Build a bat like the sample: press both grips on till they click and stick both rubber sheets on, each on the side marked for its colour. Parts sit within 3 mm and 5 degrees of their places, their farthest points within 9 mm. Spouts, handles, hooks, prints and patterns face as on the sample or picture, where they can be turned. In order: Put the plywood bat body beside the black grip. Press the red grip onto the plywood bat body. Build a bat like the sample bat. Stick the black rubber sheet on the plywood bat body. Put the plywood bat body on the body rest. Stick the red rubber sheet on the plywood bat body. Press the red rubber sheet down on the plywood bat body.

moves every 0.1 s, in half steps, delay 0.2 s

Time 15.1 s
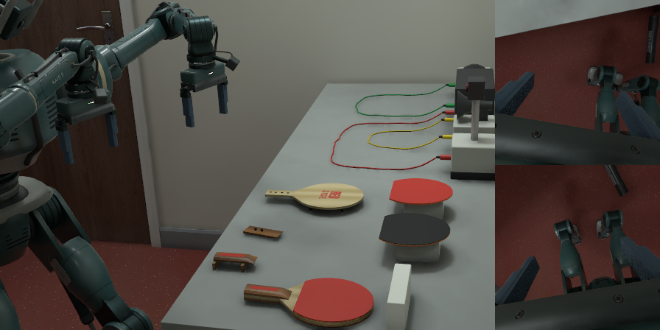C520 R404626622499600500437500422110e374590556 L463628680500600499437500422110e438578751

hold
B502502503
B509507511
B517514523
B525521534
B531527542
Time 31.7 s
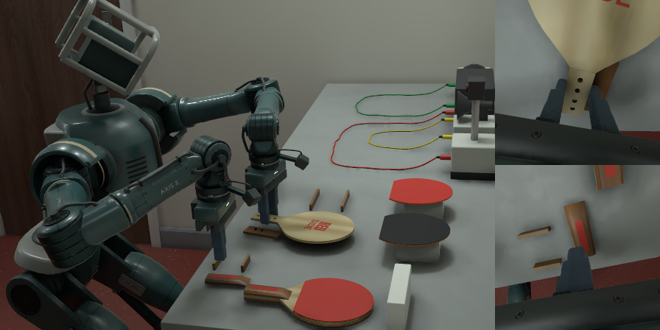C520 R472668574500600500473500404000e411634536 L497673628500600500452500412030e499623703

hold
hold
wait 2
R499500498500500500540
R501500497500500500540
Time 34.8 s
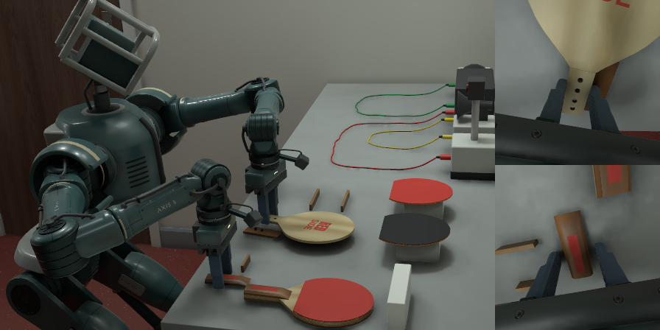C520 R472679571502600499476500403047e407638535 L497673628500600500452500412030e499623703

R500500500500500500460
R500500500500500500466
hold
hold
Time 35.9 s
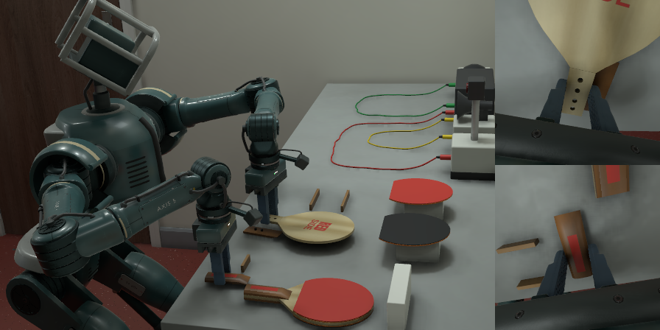C520 R472677571502600499476500403029e407638535 L497673628500600500452500412030e499623703

R500476500
R498480501501500502500
R498484501501500502500
R500490500
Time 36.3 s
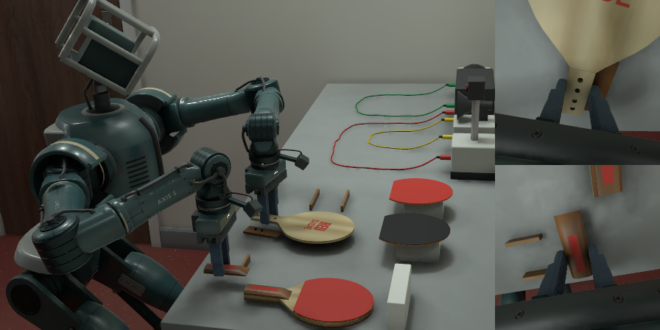C520 R472672571501600500476500403029e409636535 L497673628500600500452500412030e499623703

R500496500501500502500
hold
hold
L496500495
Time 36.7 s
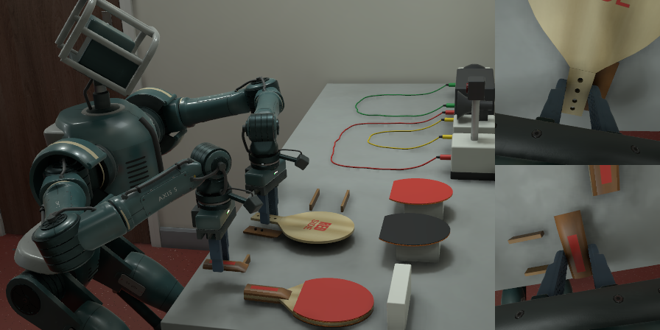C520 R472671571500600500476500403029e409636535 L497673628500600500452500412030e499623703

L491502489
L485502480
L483504475
L483504477
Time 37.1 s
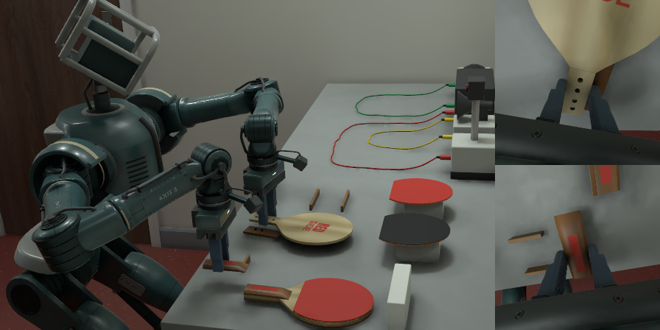C520 R472671571500600500476500403029e409636535 L494674625500600500452500412030e498623700

L488504483
L493504490
L498504494
L499506498
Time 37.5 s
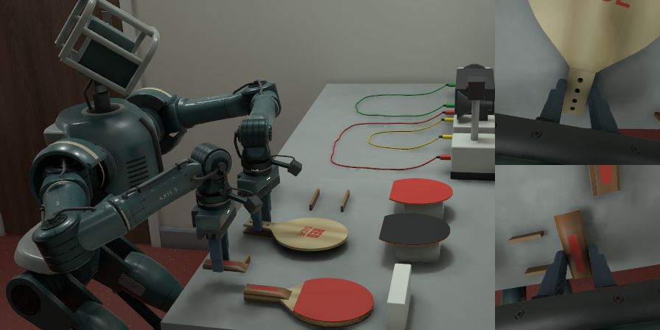C520 R472671571500600500476500403029e409636535 L492675622500600500452500412030e497623696

L500506500
L500508500
L500510500
L500512500
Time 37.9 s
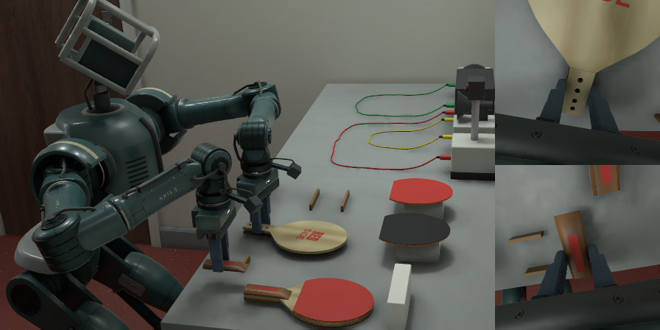C520 R472671571500600500476500403029e409636535 L492676622500600500452500412030e497624696

L500514500
L500522500
L500528500
L500530500
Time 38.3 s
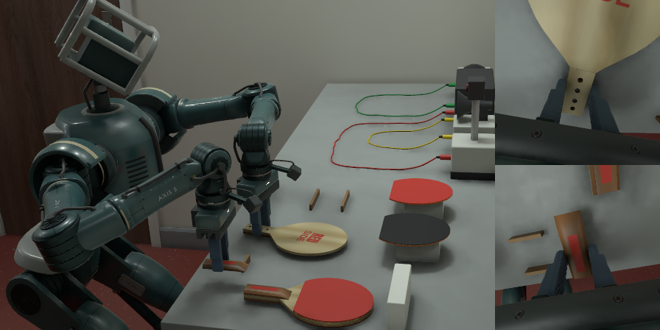C520 R472671571500600500476500403029e409636535 L492677622500600500452500412030e497625696

L500532500
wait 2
L500528500
R504500498 L500524500502502504500
L500516500502502506500
L500510500505500507520
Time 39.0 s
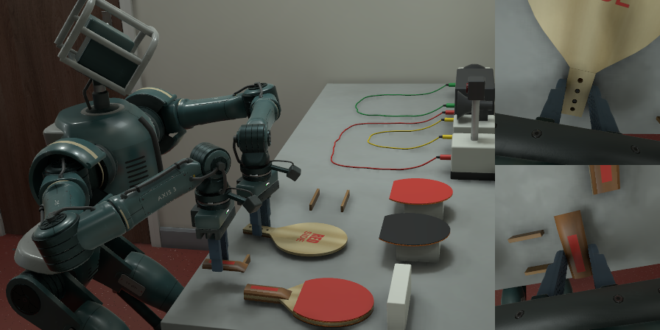C520 R472671571500600500476500403029e409636535 L492677622500600499452500412030e498625697

L500504500
L500498500504500505500
L500488500
L500486500
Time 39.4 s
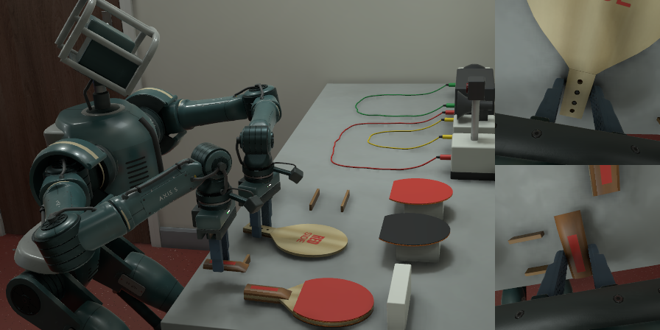C520 R472671571500600500476500403029e409636535 L492678622497600502452500412046e497626695

L500478500
L502466499
L507458495496496500500
L513456490490488498500
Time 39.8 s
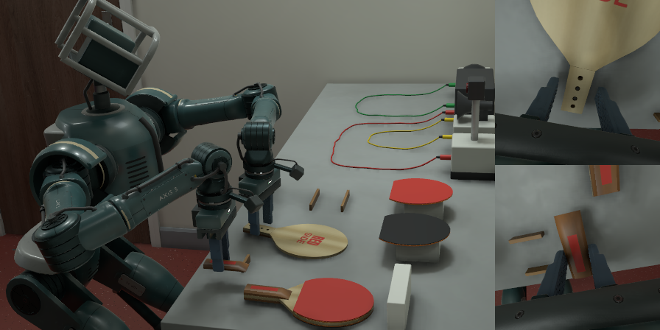C520 R472671571500600500476500403029e409636535 L492672622496600502452500412050e497623695

L529464481481474491500
L542476471472460486480
L553486466464450483500
L561488461459446481500
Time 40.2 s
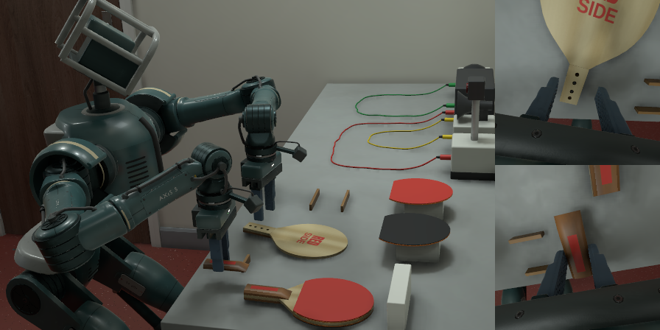C520 R472671571500600500476500403029e409636535 L498665617503599489469490405046e497620698

L564488462456444480500
L564486462456444480500
L565484463458444479500
L566484465458442479500
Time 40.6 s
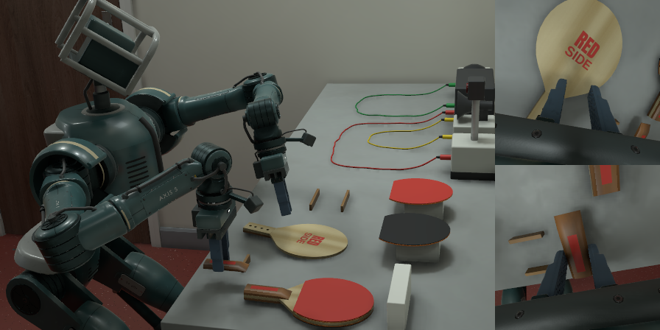C520 R472671571500600500476500403029e409636535 L510662610523592467502466406030e498619703

L564484466456442480500
L565484468456442480500
L564484471456444480500
L564484472458444479500
